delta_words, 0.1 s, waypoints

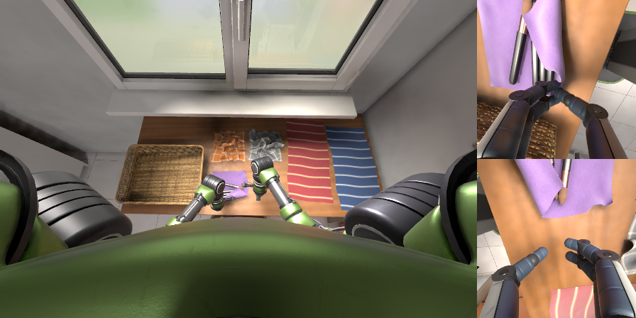R 100 943 191, 0 100 7, 1 -7 100, 26, tips 0 -22 146, 12 21 147, -12 21 147. L -99 967 139, 0 98 18, 7 18 -98, 0, tips 0 5 144, 12 -4 146, -12 1 146. Base. Head 0 69. Camera 1027, 0 93 36, 100 0 0

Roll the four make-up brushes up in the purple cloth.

R left 11 down 1 away 5 tipnear 1 open 1t500500500i500501500m500500500 L right 1 down 6 near 15 tipaway 1t500483490i500515492m500513493 B500500500 E497499
